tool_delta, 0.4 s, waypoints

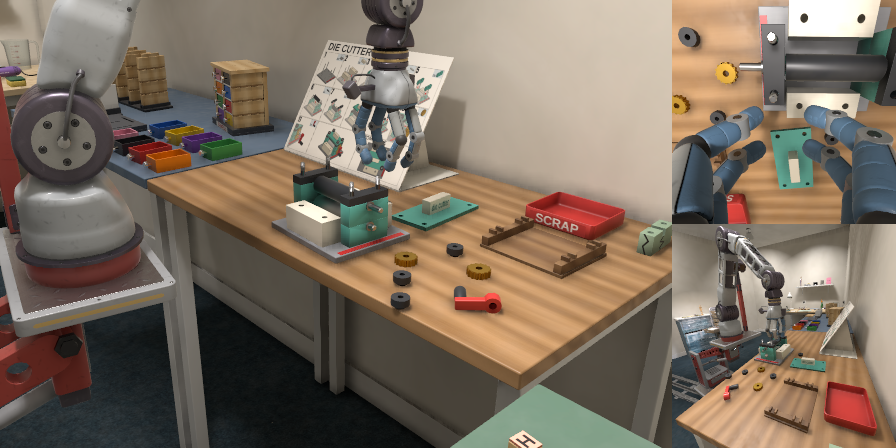R 84 313 1055, -1 100 -1, -63 0 78, 36, tips 19 -26 147, 18 26 146, -18 26 147, -18 -26 146. Base. Camera 1279, 0 38 92, 100 0 0

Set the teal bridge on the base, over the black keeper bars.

R368516522500499491501t500500500i500500501m500500500r500500500
